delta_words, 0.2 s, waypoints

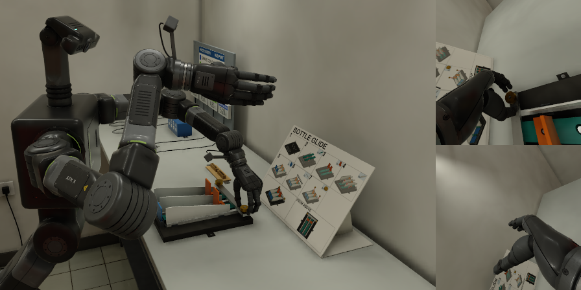R 77 175 911, 75 11 65, 64 8 -76, 96, tips 15 -12 123, 21 106 124, 4 106 125, -13 107 122, -28 104 102. L 99 663 1204, 0 100 0, -61 0 79, 40, tips 15 -19 124, 24 -75 125, 6 -75 125, -10 -41 64, -22 -40 57. Base. Camera 721, 1 35 94, 100 -2 0

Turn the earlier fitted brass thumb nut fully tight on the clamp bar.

R right 1 tipaway 0 L near 1 ccw 33 close 1t500500500i500501500m500500500r500501502l500500502 B500500500
